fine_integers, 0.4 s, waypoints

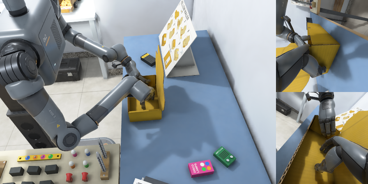R 466 -2 19, 1 0 -100, 27 96 0, 50, tips 18 14 124, 26 79 125, 6 80 124, -16 80 121. L 471 133 36, 72 1 -70, -2 100 -1, 13, tips 16 -34 122, 25 -65 124, 6 -63 123, -14 -61 121. Base. Camera 458 -790 932, -2 69 -72, 100 -5 -8
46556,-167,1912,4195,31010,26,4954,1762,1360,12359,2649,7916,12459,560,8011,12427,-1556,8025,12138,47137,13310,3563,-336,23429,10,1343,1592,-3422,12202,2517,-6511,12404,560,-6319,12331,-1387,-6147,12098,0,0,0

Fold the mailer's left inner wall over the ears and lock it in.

46415,-281,1405,4243,31040,146,4995,2018,1360,12367,2649,8002,12502,560,8007,12432,-1562,7983,12139,47358,13332,3842,-325,23384,21,21,2016,-5942,11235,2410,-4635,11827,560,-5355,12057,-1381,-5782,12114,2,0,1
